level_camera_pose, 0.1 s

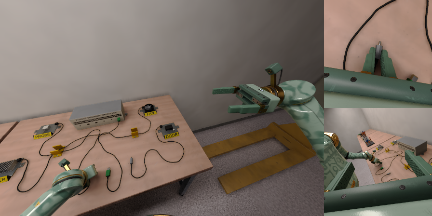R 199 212 282, -100 8 1, 2 15 99, 110. L -369 600 182, -30 86 41, 80 0 59, 13. Base. Camera 616, 0 66 75, 100 0 0
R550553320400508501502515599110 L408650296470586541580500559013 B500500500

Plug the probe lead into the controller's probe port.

R550553321 L408648296471586542582500557000
